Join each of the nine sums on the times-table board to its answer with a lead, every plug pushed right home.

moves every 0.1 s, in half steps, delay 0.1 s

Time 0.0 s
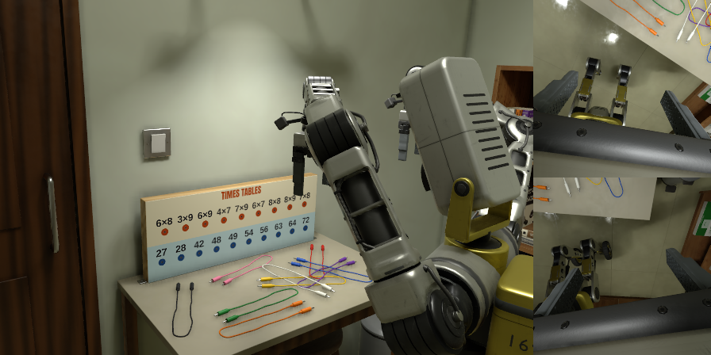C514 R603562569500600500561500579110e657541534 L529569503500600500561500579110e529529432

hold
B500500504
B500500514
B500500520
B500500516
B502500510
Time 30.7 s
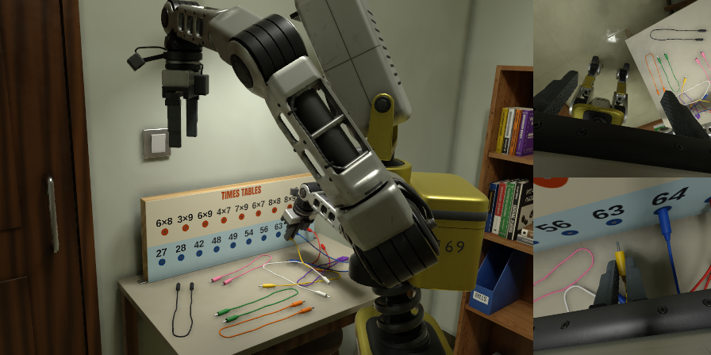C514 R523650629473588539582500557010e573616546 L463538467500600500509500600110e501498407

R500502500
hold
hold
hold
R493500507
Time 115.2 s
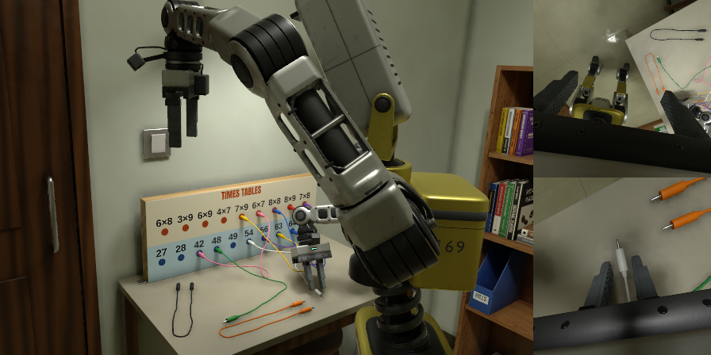C514 R544663560519588457408500461026e596595553 L463538467500600500509500600110e501498407

R502508496
hold
R502504499500500500474
hold
hold
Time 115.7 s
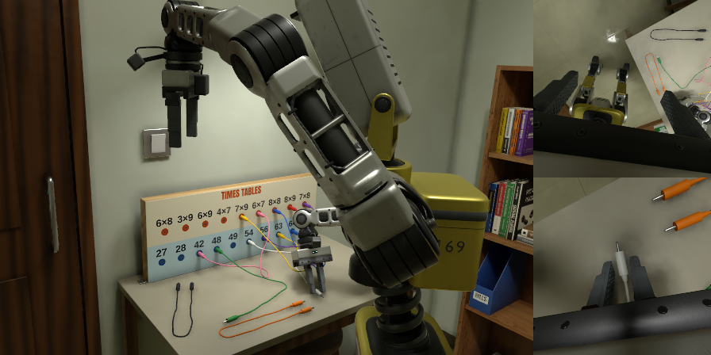C514 R544664559518588457408500461010e596595553 L463538467500600500509500600110e501498407

hold
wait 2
R496478498500504500500
R490454499500512500500
R471440502500532500500
R450442504499552498500
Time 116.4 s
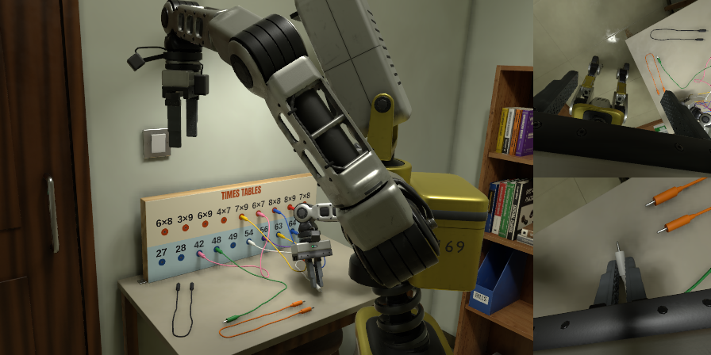C514 R541656559513589456404500471010e597594552 L463538467500600500509500600110e501498407

R438452507497562499500
R436464508498564501500
R439472509500566500500
R439474509500566500500
R437476510500566500500
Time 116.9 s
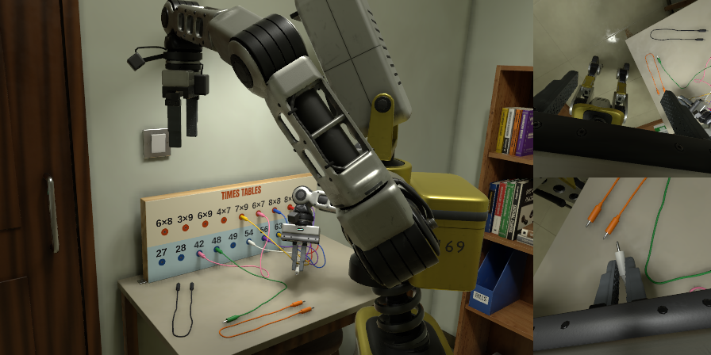C514 R525646562486588455405500530010e594600550 L463538467500600500509500600110e501498407

R438478511500566500500
R439478513500566500500
R439478513500566500500
R439480513500566500500
R442480514500566500500
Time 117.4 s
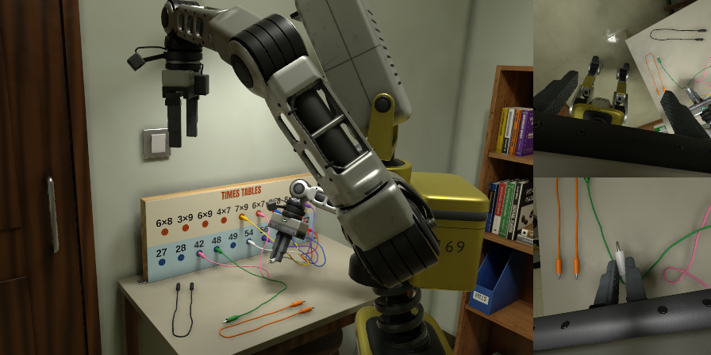C514 R508641565463588471439500579010e590606547 L463538467500600500509500600110e501498408

R443478515500566500500
R443478515500566500500
R443478515500564500500
R443478515500566500500
R444476517501566502500e448524500
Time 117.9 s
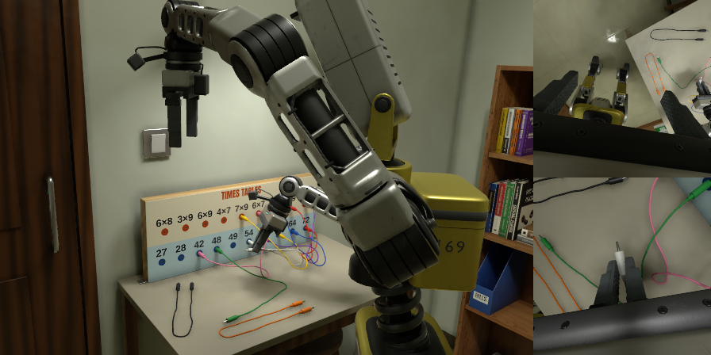C514 R493635569454589497495500600010e582611547 L463538467500600500509500600110e501498408

R446478516501566502500e439524501
R448478515498566501500e432518506
R447478518498566501500e423512509
R448480522500566500500e414508510
R444482527500564500500
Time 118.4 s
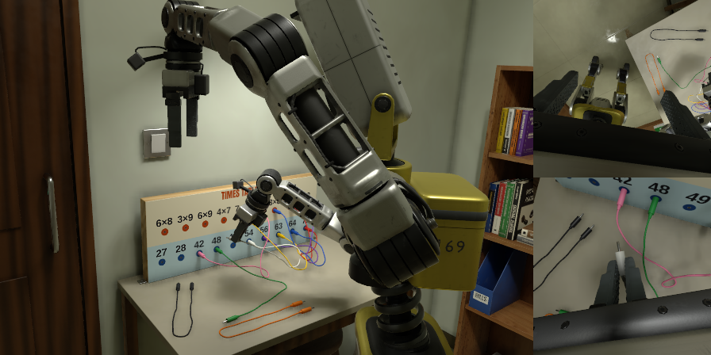C514 R479629574460588525553500585010e562616548 L463538467500600500509500600110e501498407

R437484536500560500500
R436488544500554500500
R447494546500536500500
R461500542501516502500
R480502525
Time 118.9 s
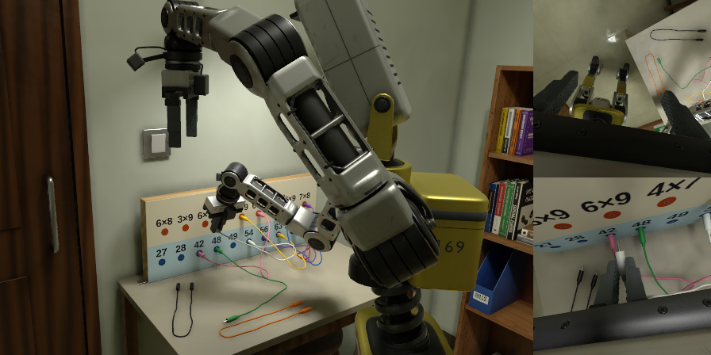C514 R464627585473588538581500558010e541613551 L463538467500600500509500600110e501498407

R494502509
hold
R500500500
hold
hold
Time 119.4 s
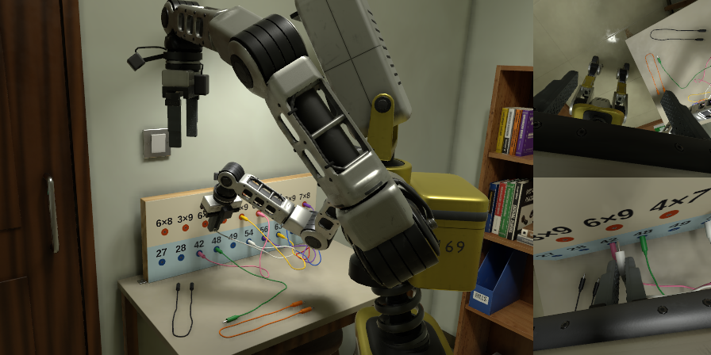C514 R463627586472588539581500558010e540613551 L463538467500600500509500600110e501498408

hold
hold
hold
hold
hold
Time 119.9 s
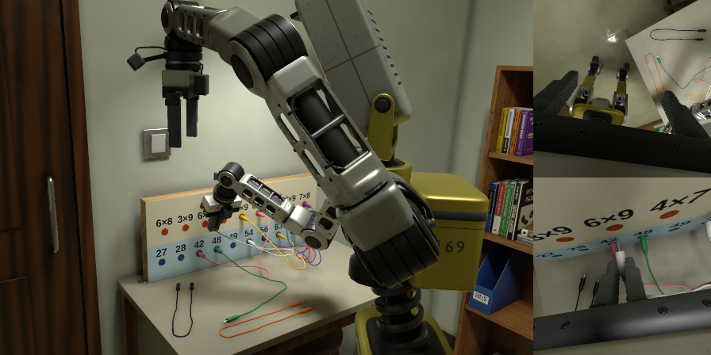C514 R463627586472588539581500558010e541613551 L463538467500600500509500600110e501498407

hold
hold
hold
hold
R495500508496500498500
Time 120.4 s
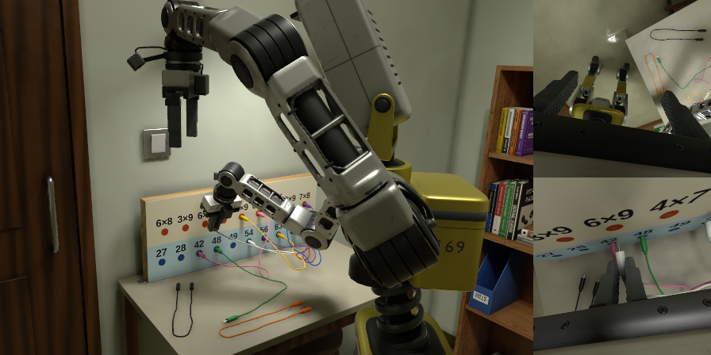C514 R463627586472588539581500558010e541613551 L463538467500600500509500600110e501498407

R490500514493500497500
R486500519495500496500
R486500519
R488500518
R488500515
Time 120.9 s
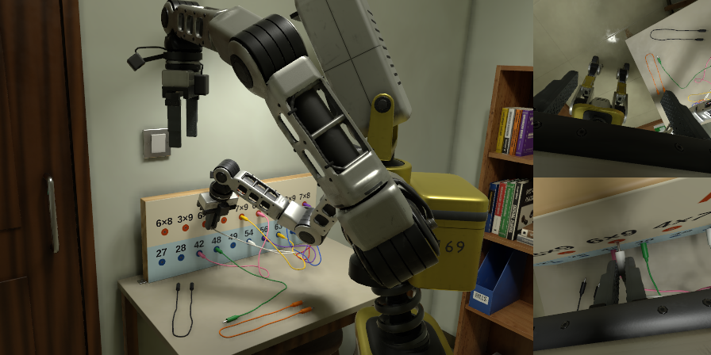C514 R460627591475590535581500558010e536610553 L463538467500600500509500600110e501498407

R487500520501500502500
R484502523
R483502525
R479502530
R483502525
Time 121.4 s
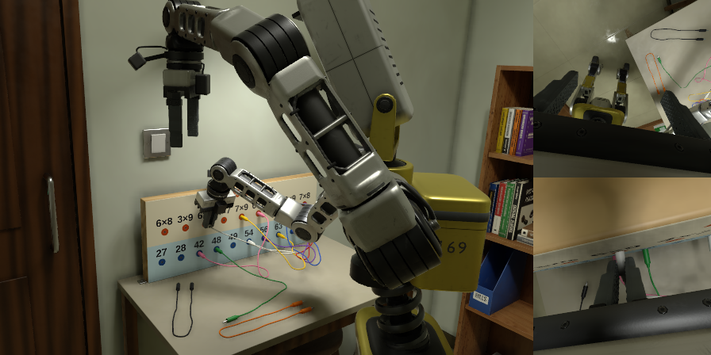C514 R459627593476591533581500559010e533608554 L464537466500600500509500600110e501498407

R485500521
R493500512
R500500500
R503498498
hold
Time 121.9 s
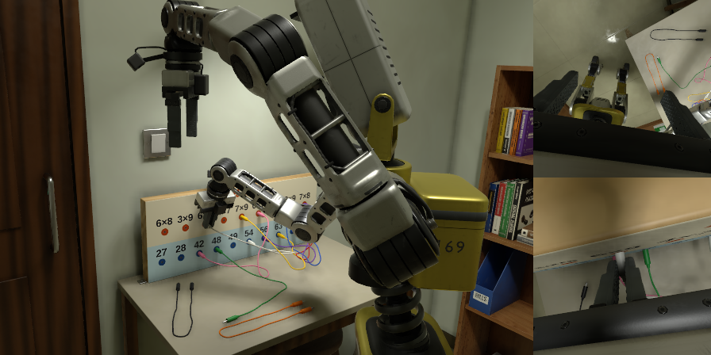C514 R459627593474590535581500559010e535609553 L463538467500600500508500600110e501498408

R502498499
hold
R502498499500500500516
hold
hold
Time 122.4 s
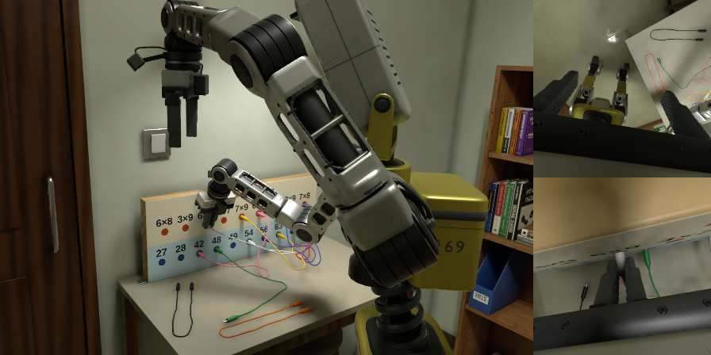C514 R459627593474590535581501559026e535609553 L463538467500600500509500600110e501498408

hold
hold
hold
R507478488500502500500
R514460474500506500500
R522464450502516499500
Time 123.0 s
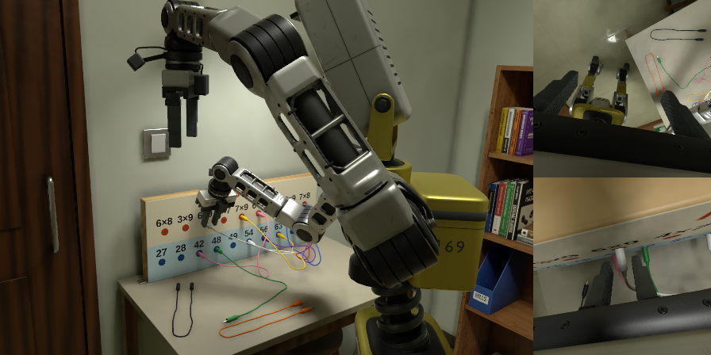C514 R460623590474590536582501557026e535609553 L463538467500600500509500600110e501498408

R522486427502528499500
R502528418501534502500
R481566419501532502500
R469586422500530500500
R466588425502528499500
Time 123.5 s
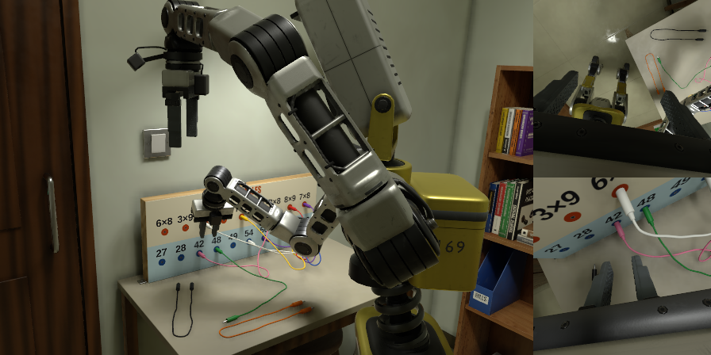C514 R459632570485589543595500532026e531617541 L463538467500600500509500600110e501498408

R464588430503526501500
R468588440503524501500
R475576461501518502500
R484560482501512502500
R492534495
